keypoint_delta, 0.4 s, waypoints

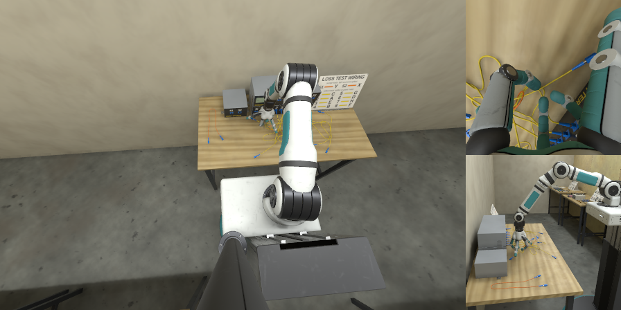R 220 911 668, 0 100 -1, 52 0 85, 24, tips 0 -20 132, 113 -37 129, 12 16 133, -11 16 133, -111 -36 131. Base. Camera 950, 0 91 41, 100 0 0

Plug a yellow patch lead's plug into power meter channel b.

R498528517500501502500500502t500500500i500500500m500500499r500500500l498499498
